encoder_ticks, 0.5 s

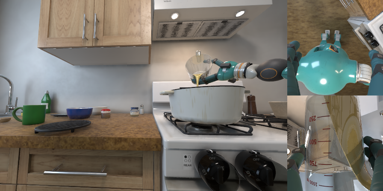R joints -37 47 74 125 58 -4 -129, 326 -628 272, 93 -24 27, 34 35 -87, 107, tips 0 -62 149, 12 61 149, -12 63 148. L joints 168 35 -77 66 -38 115 -7, 300 -49 402, 0 0 -100, 0 -100 0, 126, tips 0 75 145, 12 -74 147, -12 -74 147. Torso joints 409. Camera 164 -60 106, 74 -67 7, -67 -74 0
1623,2581,2888,3476,2707,2007,582,107,0,-62,149,12,61,149,-12,63,148,3959,2443,1173,2800,1612,3360,1966,126,0,75,145,12,-74,147,-12,-74,147,409

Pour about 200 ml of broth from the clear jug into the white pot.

1624,2581,2888,3476,2700,2013,576,93,0,-34,150,12,39,152,-12,44,151,3959,2444,1173,2801,1612,3360,1967,126,0,75,145,12,-74,147,-12,-74,147,409
